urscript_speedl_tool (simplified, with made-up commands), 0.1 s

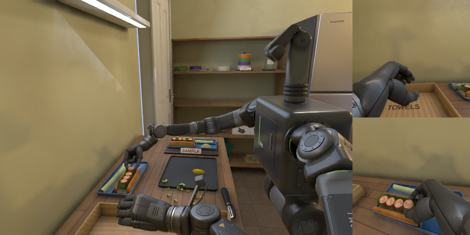R -218 480 921, -9 71 -70, -99 0 14, 13, tips 15 25 124, 16 63 125, 6 44 66, -10 41 59, -21 40 54. L -126 401 525, -55 57 61, 80 58 18, 29, tips 15 -25 125, 21 -69 126, 4 -69 125, -12 -70 121, -27 -72 109. Base. Camera 1404, 0 26 97, 100 2 0

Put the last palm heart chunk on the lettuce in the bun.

right: speedl(in_tool([0.007, 0.000, -0.007, 0.00, 0.00, 0.00]), a=5)
right: rq_move(226)
right: set_thumb([-0.020, -0.040, 0.010])
right: set_index([0.000, 0.020, 0.010])
right: set_middle([0.000, 0.000, 0.000])
right: set_ring([0.000, 0.000, 0.000])
right: set_little([0.000, 0.000, 0.000])
left: speedl(in_tool([0.000, 0.000, 0.000, 0.00, 0.00, 0.00]), a=5)
left: rq_move(177)
left: set_thumb([0.000, 0.000, 0.000])
left: set_index([0.000, 0.000, 0.000])
left: set_middle([0.000, 0.000, 0.000])
left: set_ring([0.000, 0.000, 0.000])
left: set_little([0.000, 0.000, 0.000])
set_base([0.000, 0.000, 0.00])
